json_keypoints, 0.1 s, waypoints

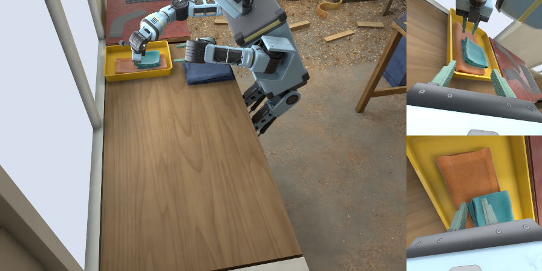R 684 -187 86, 19 -44 -88, -12 -90 42, 32. L 448 -126 140, 80 -47 -37, -29 -84 46, 77. Base. Camera 589 1409 1198, -12 -65 -75, -98 18 0
{"right": {"points": [660.6, -134.6, 191.2, 687.0, -164.1, 75.0, 680.7, -210.5, 96.9]}, "left": {"points": [351.4, -69.5, 183.7, 433.9, -166.6, 161.7, 461.5, -85.1, 117.7]}, "base": [0.0, 0.0, 0.000]}

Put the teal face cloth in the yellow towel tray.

{"right": {"points": [661.2, -137.4, 192.0, 686.4, -165.6, 75.2, 680.1, -212.3, 96.6]}, "left": {"points": [351.4, -69.4, 183.7, 434.0, -166.6, 161.7, 461.6, -85.0, 117.6]}, "base": [0.0, 0.1, -0.001]}
